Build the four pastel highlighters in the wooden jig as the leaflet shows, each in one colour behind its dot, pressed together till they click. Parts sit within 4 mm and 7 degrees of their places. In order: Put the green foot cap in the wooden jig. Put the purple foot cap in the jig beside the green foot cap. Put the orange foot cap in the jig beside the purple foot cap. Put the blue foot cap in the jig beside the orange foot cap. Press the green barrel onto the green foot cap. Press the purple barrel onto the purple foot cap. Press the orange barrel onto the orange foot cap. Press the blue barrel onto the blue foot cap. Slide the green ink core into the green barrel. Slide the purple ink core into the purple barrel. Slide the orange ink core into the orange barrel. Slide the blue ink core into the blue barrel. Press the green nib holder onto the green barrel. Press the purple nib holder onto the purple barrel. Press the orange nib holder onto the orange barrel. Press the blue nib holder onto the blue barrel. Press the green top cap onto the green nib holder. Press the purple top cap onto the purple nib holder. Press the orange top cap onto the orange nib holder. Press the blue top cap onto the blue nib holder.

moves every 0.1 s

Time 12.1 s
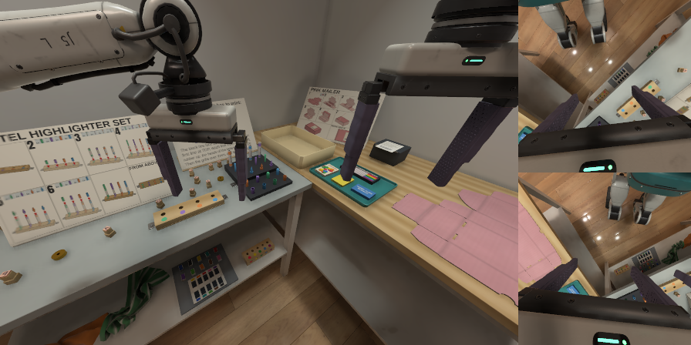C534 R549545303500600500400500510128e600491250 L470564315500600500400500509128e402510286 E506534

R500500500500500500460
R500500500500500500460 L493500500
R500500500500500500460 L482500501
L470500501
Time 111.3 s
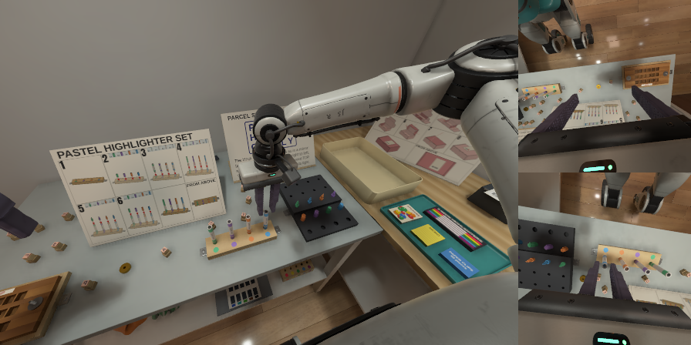C542 R501608321500600500405500469026e573520313 L397560273500600500406500467128e367519209 E481542

R506489504
R515487511
R526491520
R534497525
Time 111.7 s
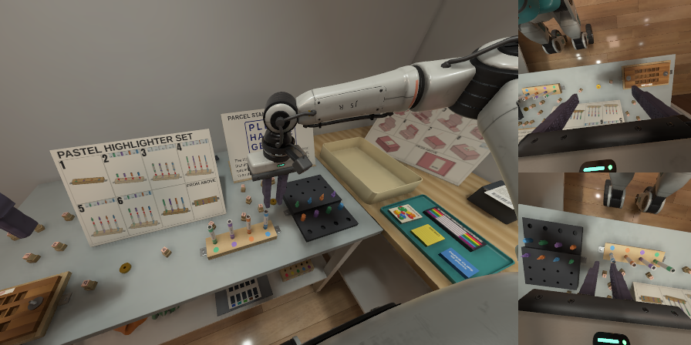C542 R508603326500600500405500469026e580519311 L397561273500600500406500467128e367519209 E481542

R538501527
R538508526
R536517525e521509492
R528526520
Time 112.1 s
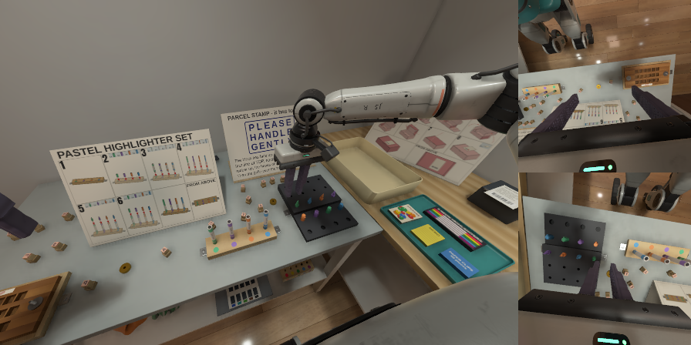C542 R524607338500600499405499469026e591524308 L397560273500600500406500467128e367519209 E481542

R518535513
R509538506
R503534503
R500527500
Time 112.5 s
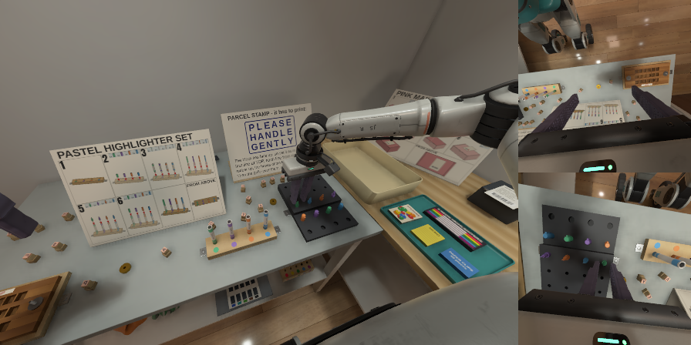C542 R529622342500600499405500469026e592530308 L397561273500600500406500467128e367519209 E481542

R500519500
R500510500
R499504500
hold
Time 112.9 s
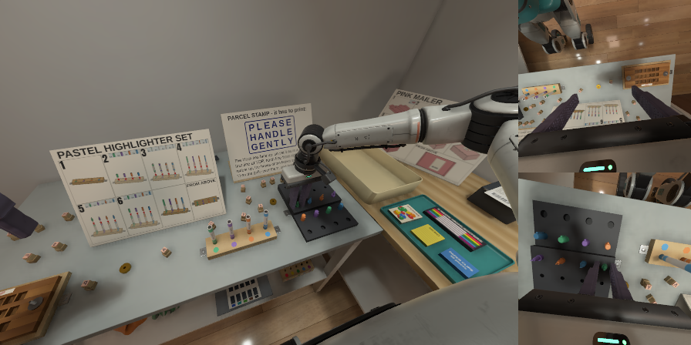C542 R529628342500600499405500469026e591533309 L397561273500600500406500467128e367519209 E481542

hold
hold
R501499500
R502499500500500500474
R501500500
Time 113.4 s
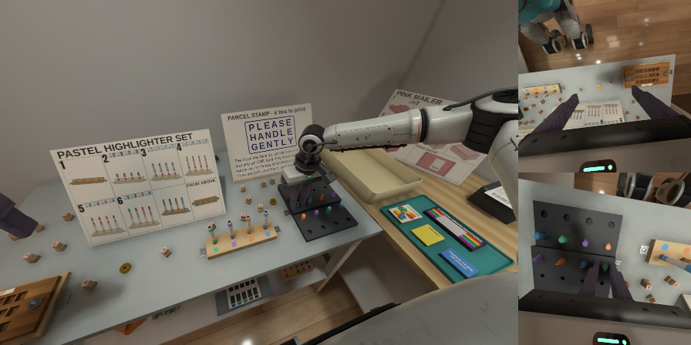C542 R530628342500600499405500469026e591533309 L397561273500600500406500467128e367519209 E481542

hold
hold
hold
hold
R500498500
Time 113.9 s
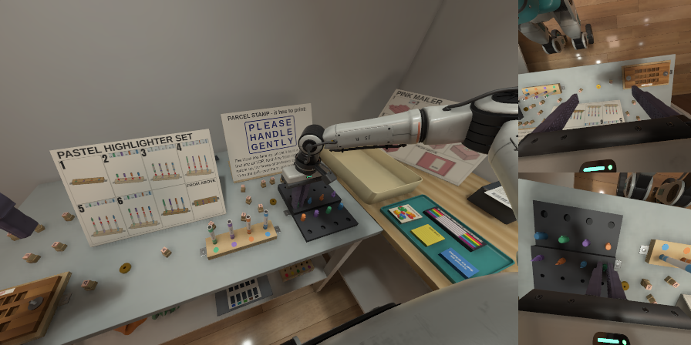C542 R530628342500600499405500469011e591533309 L397561273500600500406500467128e367519209 E481542

R500488500
R499476500e502487497
R492466497
R485462492
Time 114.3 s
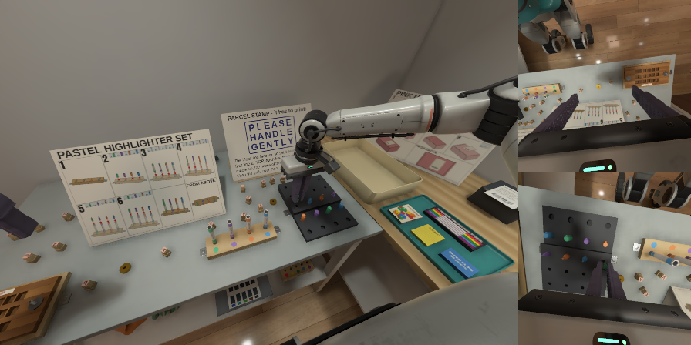C542 R527616341500600500405500469011e592528308 L397561273500600500406500467128e367519209 E481542

R474467487
R465475483
R459482481
R457486480e468487509
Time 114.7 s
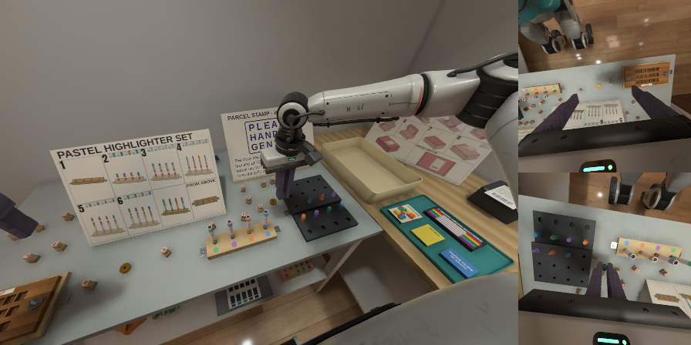C542 R512606333501600500405501469011e583522311 L397561273500600500406500467128e367519209 E481542

R457489479e466487508
R456490479
R456491479
R456493478
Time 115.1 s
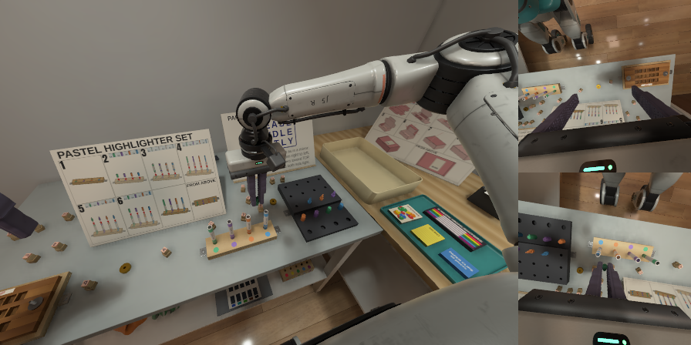C542 R492601323501600500405501469011e567518314 L397561273500600500406500467128e367519209 E481542

R456494478
R456495479e460494499
R457497480
R458499480
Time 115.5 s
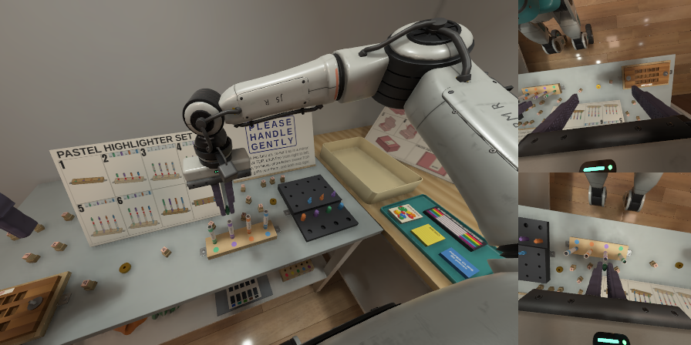C542 R473599314501600499405501469011e548516314 L397560273500600500406500467128e367519209 E481542

R465503482
R473507486
R484509493
R494511498
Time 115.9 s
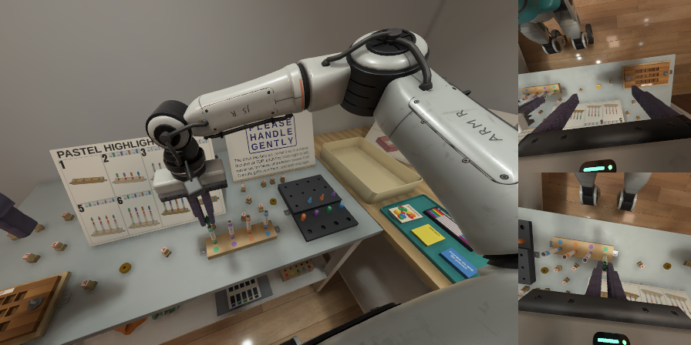C542 R463602309501600500405500469011e536518313 L397560273500600500406500467128e367519209 E481542

R499508500
hold
hold
R501501500
R501503500
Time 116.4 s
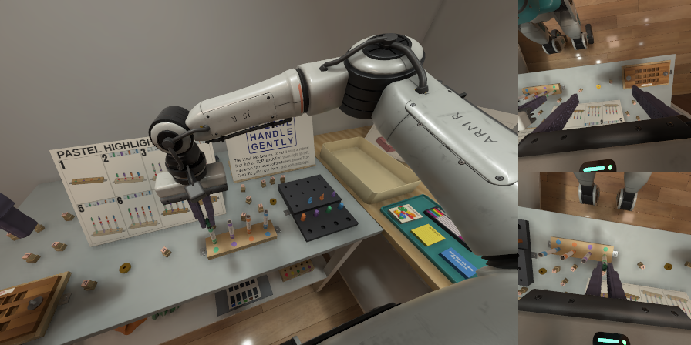C542 R463604309500600500405500469011e536519313 L397560273500600500406500467128e367519209 E481542

R501506499
R500508499
R500509500
R500509500
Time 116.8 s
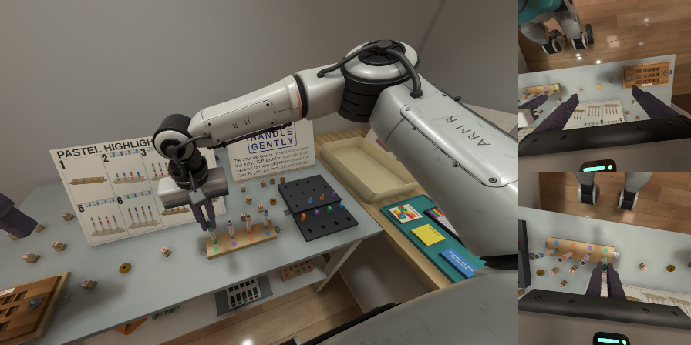C542 R463607309500600500405500469011e535521313 L397560273500600500406500467128e367519209 E481542

R500508500
R501509500
R501509500
hold
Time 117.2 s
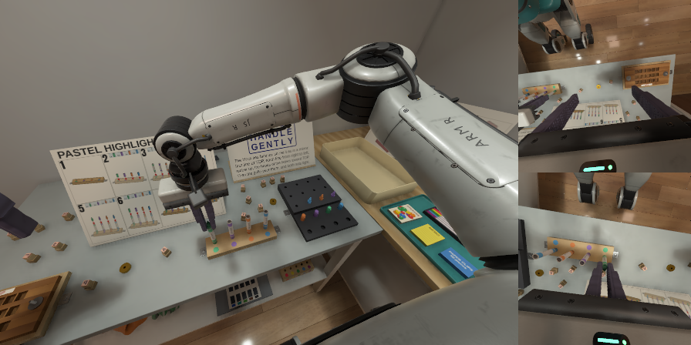C542 R462608309500600500405500469011e535521314 L397560273500600500406500467128e367519209 E481542

hold
R501504500
R502501500500500500515
R501500500
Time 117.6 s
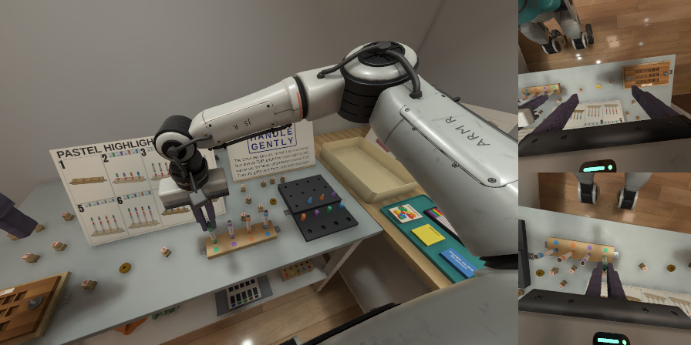C542 R463608309500600500405500469011e535521313 L397560273500600500406500467128e367519209 E481542

Re499496499
hold
hold
hold
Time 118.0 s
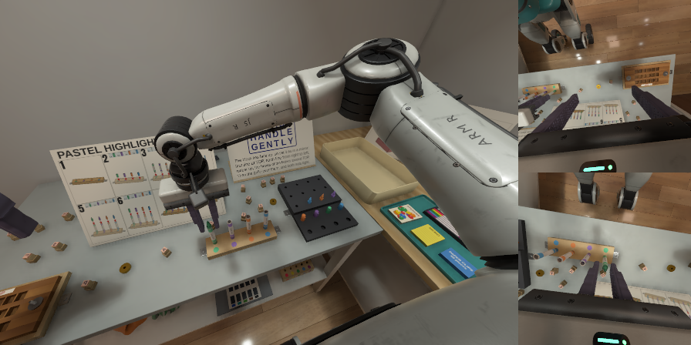C542 R463608309500600500405500469026e535520313 L397560273500600500406500467128e367519209 E481542

hold
hold
R500498500
R500486500
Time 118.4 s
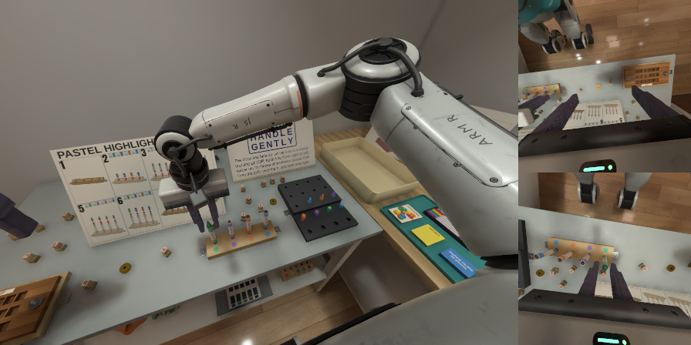C542 R463607309500600500405500469026e535520313 L397561273500600500406500467128e367519209 E481542

R501474500
R505468502
R511470505
R526477512
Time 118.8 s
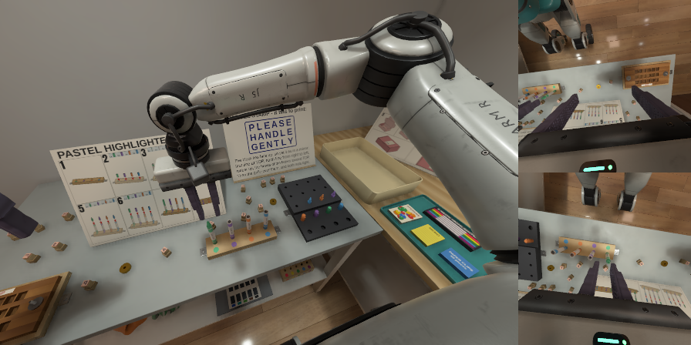C542 R467594310500600500405500469026e540514312 L397561273500600500406500467128e367519209 E481542

R540485518
R547491520e546494501
R549496521
R549499521
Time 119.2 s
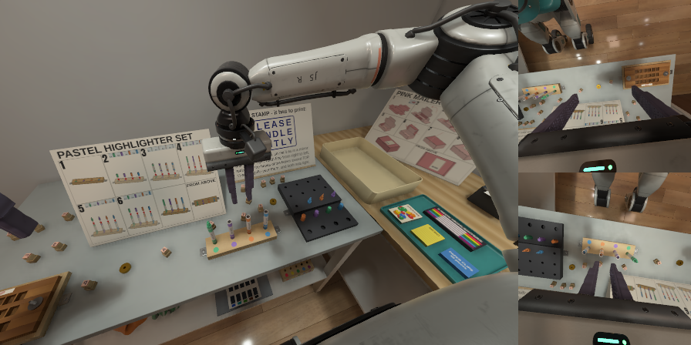C542 R488590319499600500405499469026e560512313 L397561273500600500406500467128e367519209 E481542

R550501521
R550501521
R549502521e540506490
R549504522e538506488
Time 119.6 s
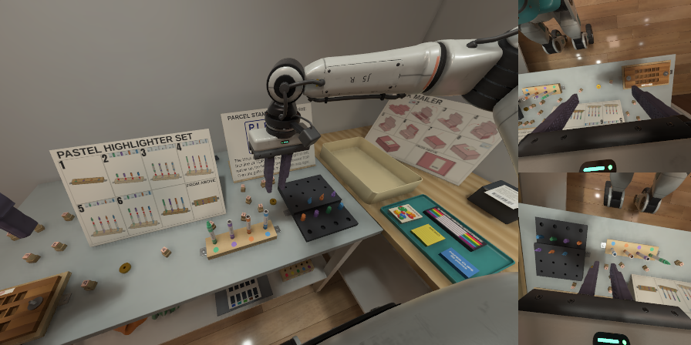C542 R510591329499600500405499469026e580515310 L397560273500600500406500467128e367519209 E481542

R549504521
R549505521
R549507521
R549508521
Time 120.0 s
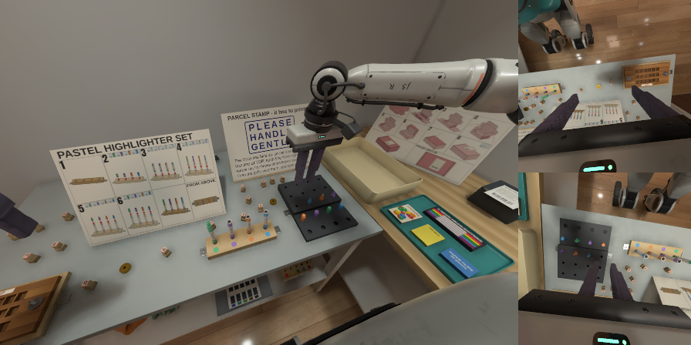C542 R532594339499600500405499469026e596521304 L397561273500600500406500467128e367519209 E481542

R549510521e524510485
R548513521e521510486
R546515521e518512488
R544522519e515511489
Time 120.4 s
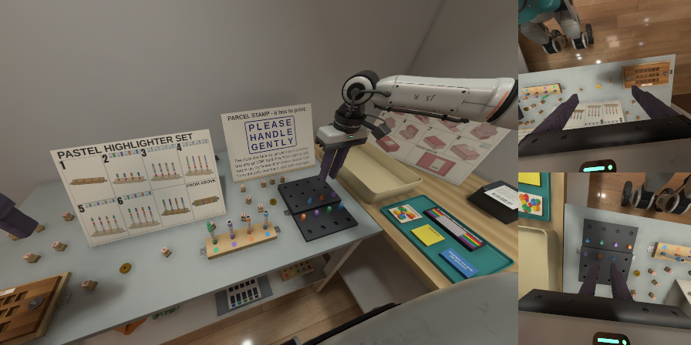C542 R553600348499600499405499469026e607527297 L397561273500600500406500467128e367519209 E481542

R540529517
R531536513
R521543509
R511542505
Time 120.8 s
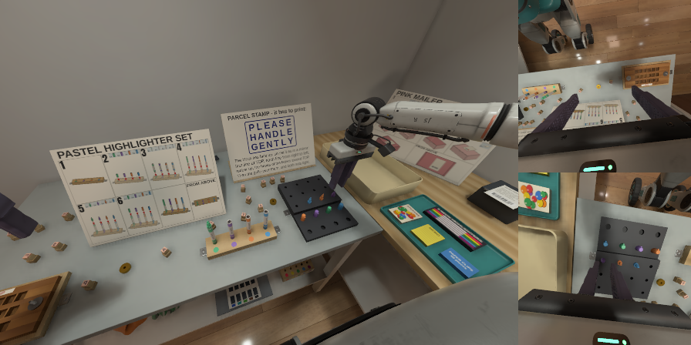C542 R565617353499600499405499469026e610532295 L397560273500600500406500467128e367519209 E481542

R504536501
R500527500
R500518500
R499509500
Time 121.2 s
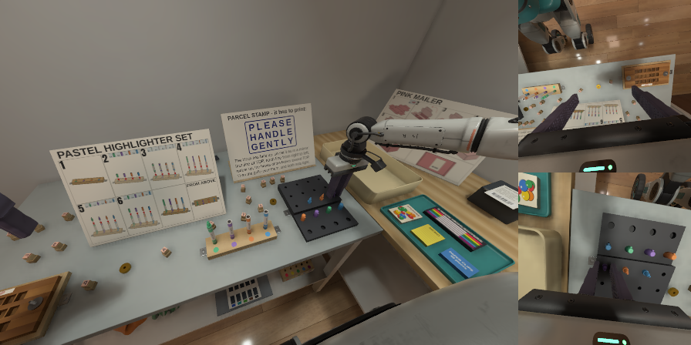C542 R565628353500600499405500469026e609536297 L397560273500600500406500467128e367519209 E481542

hold
hold
hold
R500500500500500500474
hold
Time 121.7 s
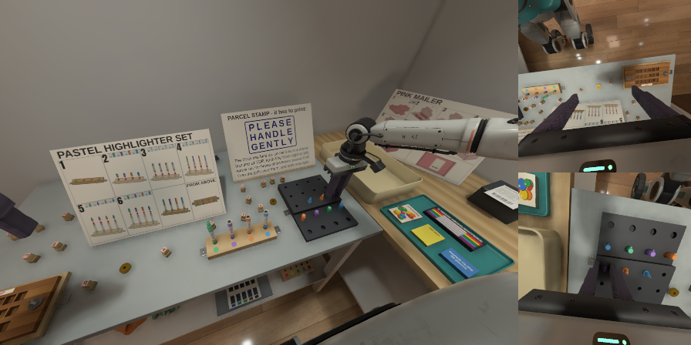C542 R565628353500600500405500469026e609536297 L397560273500600500406500467128e367519209 E481542

hold
hold
hold
hold
R500497500
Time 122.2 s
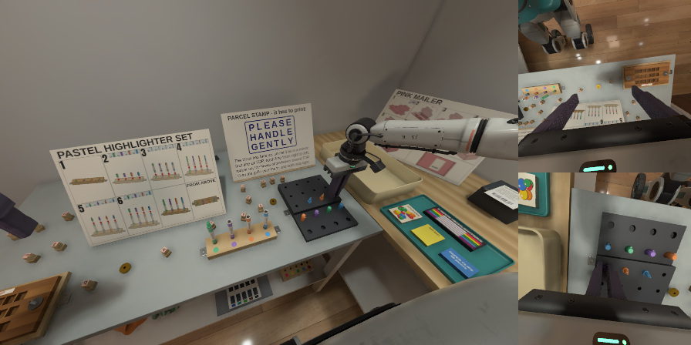C542 R565628353500600499405500469011e609536297 L397560273500600500406500467128e367519209 E481542

R500486500
R498473500
R490465495e500486498
R479464490e497485501
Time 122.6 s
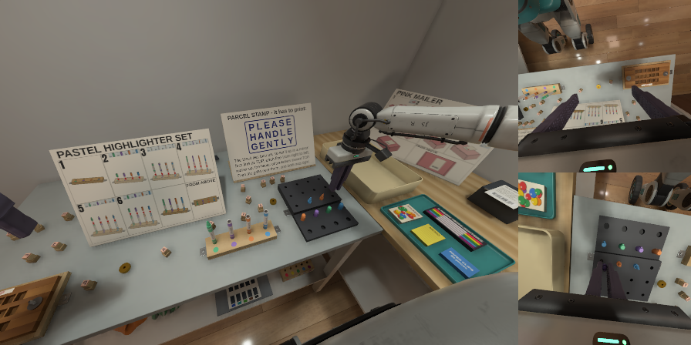C542 R562615352500600500405500469011e610532296 L397560273500600500406500467128e367519209 E481542

R467469485
R458478481
R453484480
R451487479
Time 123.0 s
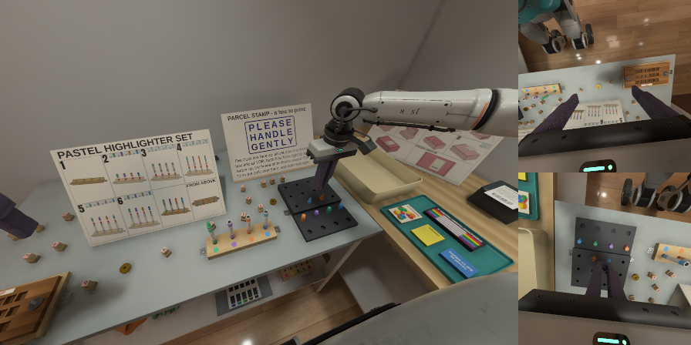C542 R543606343500600500405500469011e605528299 L397561273500600500406500467128e367519209 E481542

R451490478e475487516
R451492478
R451492478
R450493478
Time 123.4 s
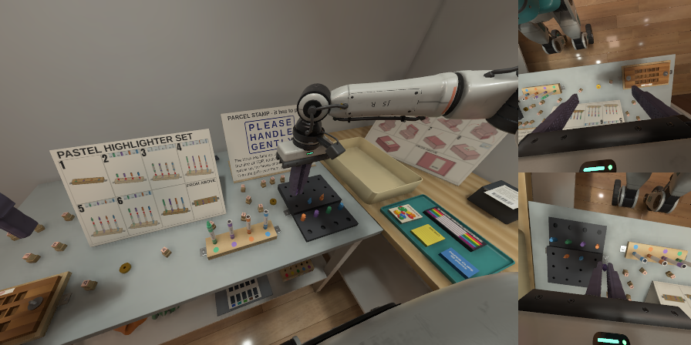C542 R521602333501600500405500469011e592523307 L397560273500600500406500467128e367519209 E481542

R450494478e463489515
R450495478e460488513
R451495478
R451496478
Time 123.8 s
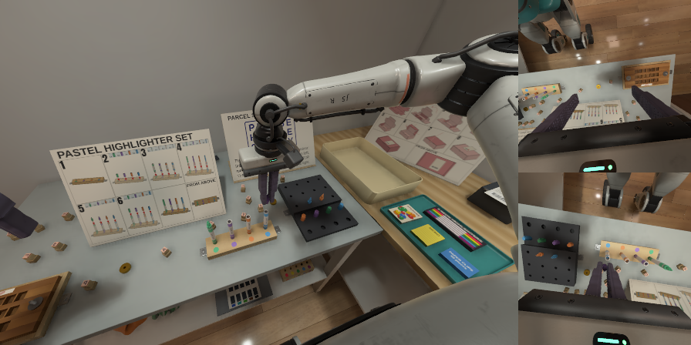C542 R499600323501600500405501469011e574518313 L397560273500600500406500467128e367519209 E481542

R451498478
R452500479
R458502482e460496501
R467505485e467499500
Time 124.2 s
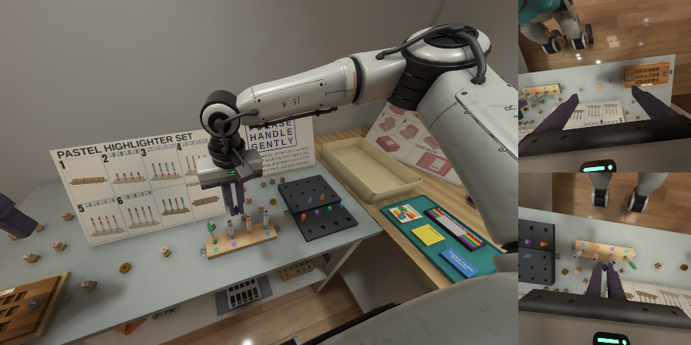C542 R479600315501600500405501469011e554517315 L397561273500600500406500467128e367519209 E481542

R480509491e481505501
R491512497e491506501
R498508500
hold
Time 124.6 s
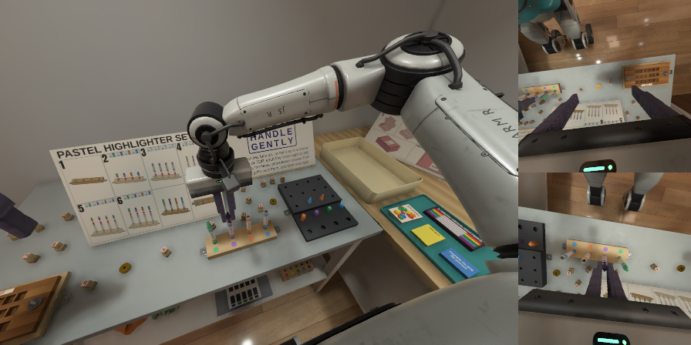C542 R475604313500600500405500469011e549518315 L397560273500600500406500467128e367519209 E481542

hold
R500500500
hold
R500502500
R500504500
R500506500
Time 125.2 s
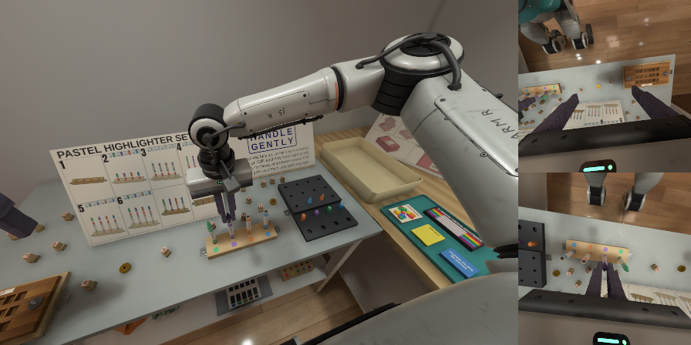C542 R476605313500600500405500469011e549519315 L397560273500600500406500467128e367519209 E481542

R500508500
R500509500
R500509500
R500508500
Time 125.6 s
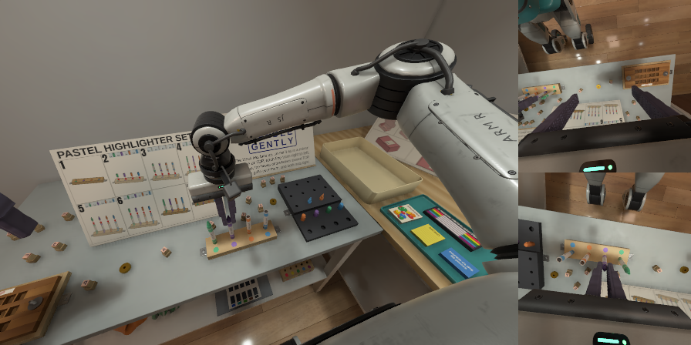C542 R475608313500600500405500469011e548521316 L397560273500600500406500467128e367519209 E481542

R501509500
hold
R501509500
hold
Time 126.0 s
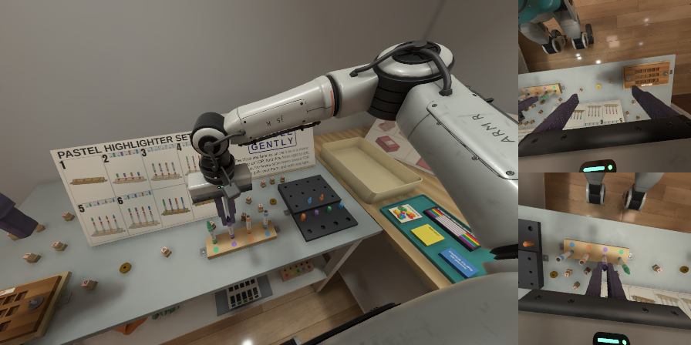C542 R475608313499600500405499469011e548521316 L397560273500600500406500467128e367519209 E481542

hold
R502504499
R502501499499500499515
R501500500
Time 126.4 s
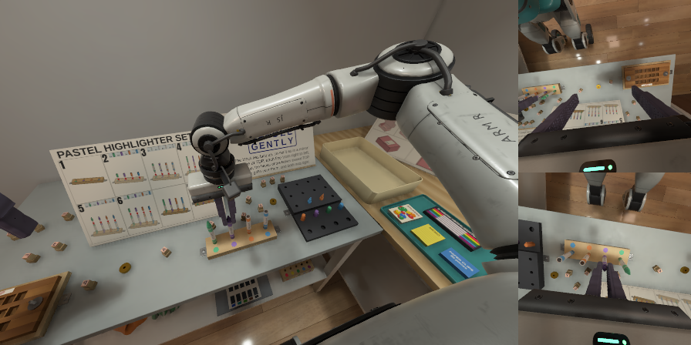C542 R475608313500600499405500469011e548521316 L397560273500600500406500467128e367519209 E481542

R500501500500500500500
hold
hold
hold
R500497500
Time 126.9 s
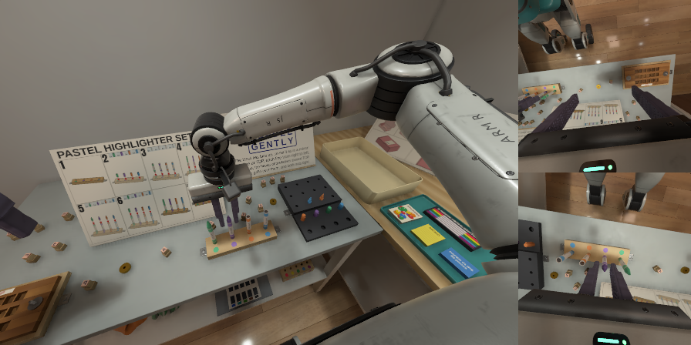C542 R475608313500600500405500469026e548521316 L397560273500600500406500467128e367519209 E481542

R500486500
R501474500
R504468502
R511469505
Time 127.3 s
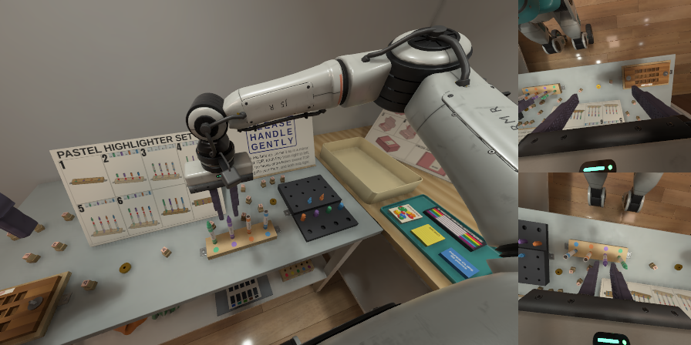C542 R476598313500600500405500469026e550517315 L397560273500600500406500467128e367519209 E481542

R525477512e526487496
R538487518
R546496521
R548501522
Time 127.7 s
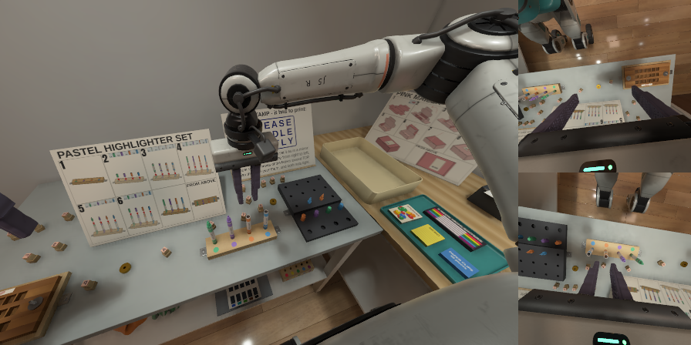C542 R491592320500600500405499469026e566514313 L397560273500600500406500467128e367519209 E481542

R548504523
R547506523e540508491
R547508522e537508489
R547508522e536509487
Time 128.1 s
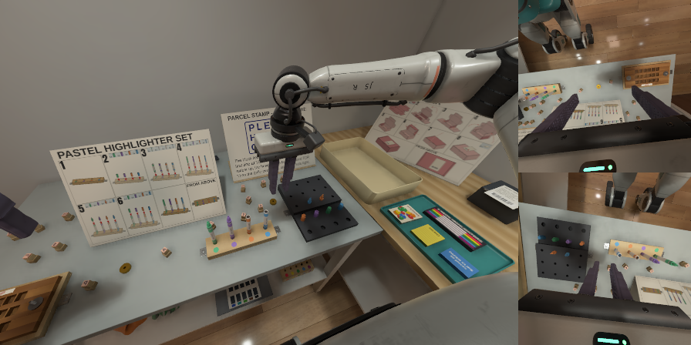C542 R512594331499600499405499469026e585518309 L397561273500600500406500467128e367519209 E481542

R548509522e532511487
R547511522e530511486
R547513521
R546514521
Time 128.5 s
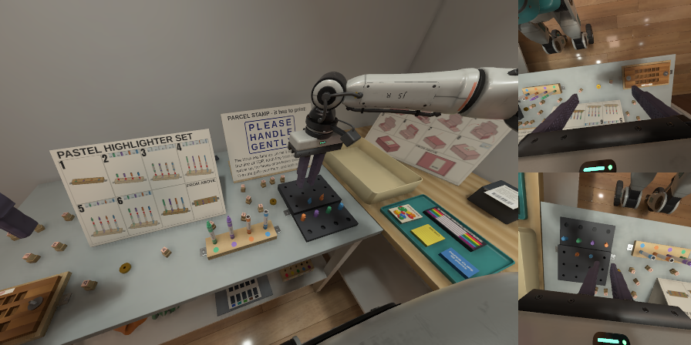C542 R534599340499600499405499469026e599524303 L397560273500600500406500467128e367519209 E481542

R544519521
R540525519
R531534514
R520540509
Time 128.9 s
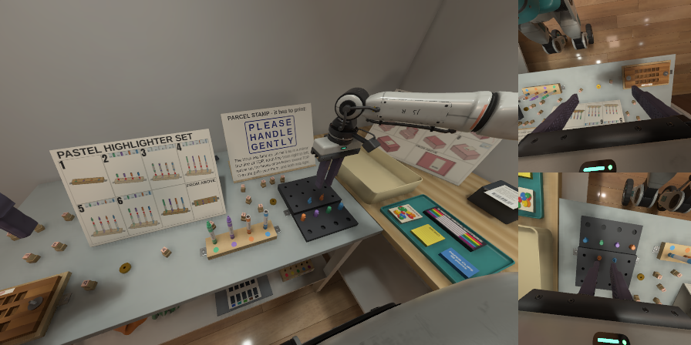C542 R551610348500600499405499469026e606531299 L397560273500600500406500467128e367519209 E481542

R510540505e499508502
R503535502
R499525500
R499517499
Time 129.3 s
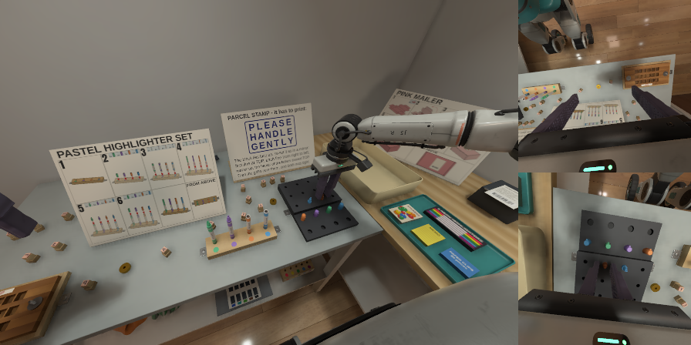C542 R553625349500600499405500469026e605534300 L397560273500600500406500467128e367519209 E481542

R500509500
hold
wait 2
R500499500500500500474
hold
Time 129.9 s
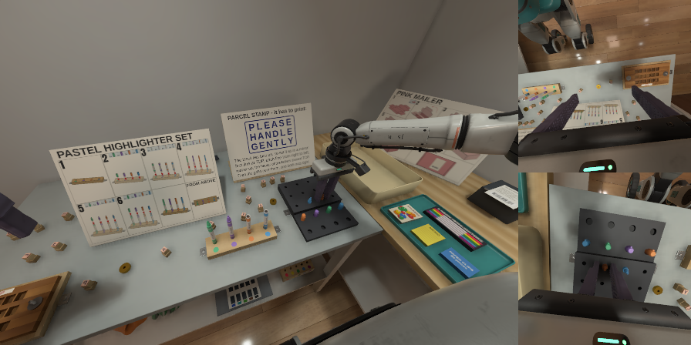C542 R553628349500600499405500469026e604535301 L397560273500600500406500467128e367519209 E481542

R500500500
hold
hold
hold
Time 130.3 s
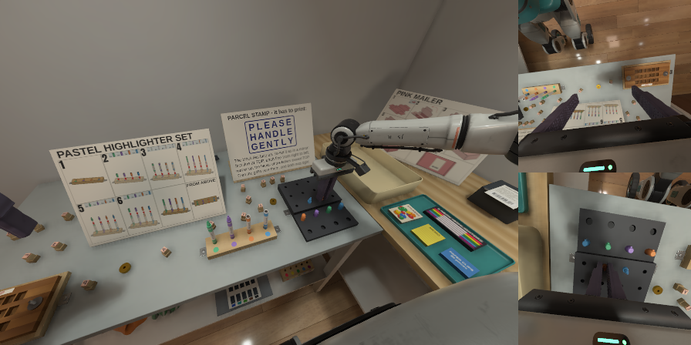C542 R553628349500600499405500469011e604535301 L397560273500600500406500467128e367519209 E481542

R500493500
R499481500
R492472497
R481470490
